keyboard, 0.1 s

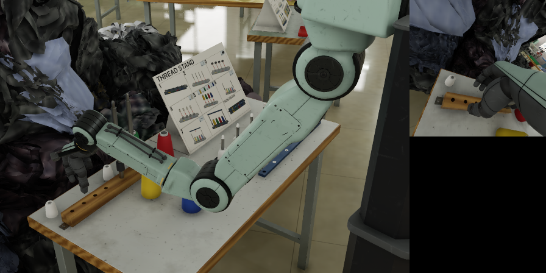R -371 821 1133, 1 100 0, -54 1 84, 48, tips 20 22 149, 31 89 150, 8 90 150, -13 48 79. Camera 1695, -1 51 86, 100 1 0

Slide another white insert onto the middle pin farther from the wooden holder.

> a20 f6 s3
